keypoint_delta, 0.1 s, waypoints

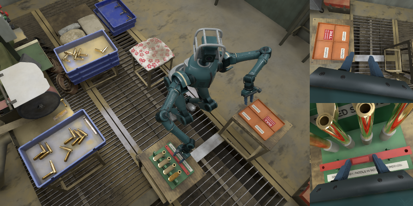R 223 1687 411, -39 87 -31, -61 1 80, 64. L 780 1447 803, 23 85 -48, -90 -1 -44, 44. Base. Camera 2259, 2 88 48, 100 -2 0

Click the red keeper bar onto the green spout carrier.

R500504499498499501498498500 B501501500
